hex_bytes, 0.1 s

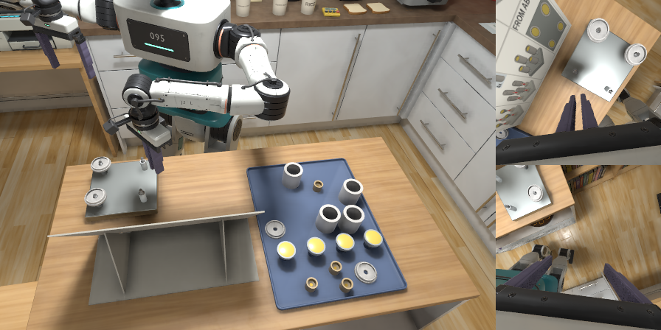R -529 604 916, 0 100 0, -94 0 35, 128. L -227 713 609, -1 100 0, -74 0 67, 13. Base. Camera 837, 3 75 66, 100 -5 0

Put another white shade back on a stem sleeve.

8008008008008008000007736EE81A7FD8007D7E69800800800
